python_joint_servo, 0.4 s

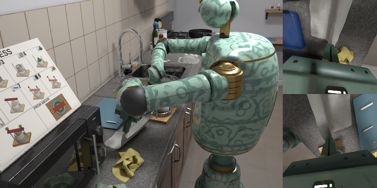R joints 90 29 -104 124 99 -101 58, 365 -100 107, 20 -6 -98, 93 -31 21, 2. L joints 92 34 -104 113 95 -84 0, 434 112 108, 21 -6 -98, -93 31 -22, 2. Torso joints 431. Base. Camera 128 1126 726, 20 -90 -39, -98 -21 -4
right.servo_j([1.566, 0.511, -1.813, 2.164, 1.724, -1.767, 1.011])
right.gripper.move(0.002)
left.servo_j([1.603, 0.602, -1.823, 1.981, 1.661, -1.472, -0.008])
left.gripper.move(0.002)
torso.move(0.431)
base.move(0.000, 0.000, 0.000)

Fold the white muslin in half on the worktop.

right.servo_j([1.454, 0.478, -1.846, 2.179, 1.644, -1.721, 1.058])
right.gripper.move(0.000)
left.servo_j([1.530, 0.625, -1.879, 2.034, 1.613, -1.461, 0.031])
left.gripper.move(0.000)
